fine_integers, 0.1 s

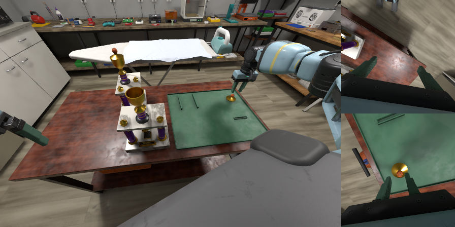R 534 -638 85, 0 -1 -100, 37 93 -1, 37. L 477 265 246, 0 0 -100, 0 100 0, 110. Base. Head -26 49. Camera 207 -34 515, 59 -28 -76, -44 -90 0
53439,-63841,8518,5955,30832,-193,3676,47683,26469,24595,0,-31414,-1,11000,0,0,0,-4514,8591

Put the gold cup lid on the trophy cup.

53880,-63616,6918,5950,30820,-128,3676,47678,26471,24599,0,-31415,0,11000,-8,-10,0,-4507,8590
